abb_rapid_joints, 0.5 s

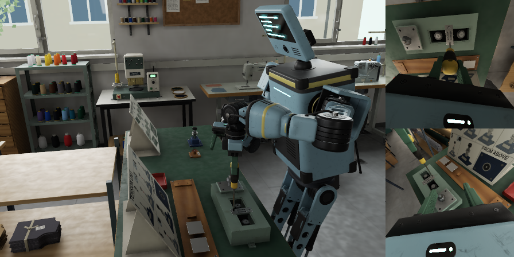R joints 31 1 -34 126 -149 86 173, 391 61 1069, 42 73 -54, 87 -50 1, 64. L joints 113 60 -100 115 97 -89 37, 399 292 1089, 0 0 -100, 30 95 0, 33. Torso joints 512. Base. Camera 711 1286 1619, -15 -93 -34, -99 17 -2
T_ROB_R: MoveAbsJ [30.8,0.9,-33.8,126.2,-149.4,85.8,172.6], vmax, fine, tool0;
T_ROB_R: g_MoveTo 63.8;
T_ROB_L: MoveAbsJ [112.9,59.9,-99.7,115.1,97.4,-89.2,36.9], vmax, fine, tool0;
T_ROB_L: g_MoveTo 32.5;
Set_torso [512.4];
Set_base [0.0,0.0,0.0];

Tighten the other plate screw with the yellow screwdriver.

T_ROB_R: MoveAbsJ [30.9,0.9,-33.8,126.2,-149.4,85.8,172.7], vmax, fine, tool0;
T_ROB_L: MoveAbsJ [111.5,60.0,-98.4,114.8,97.5,-90.0,-29.6], vmax, fine, tool0;
T_ROB_L: g_MoveTo 19.5;
Set_base [0.0,-0.1,0.0];
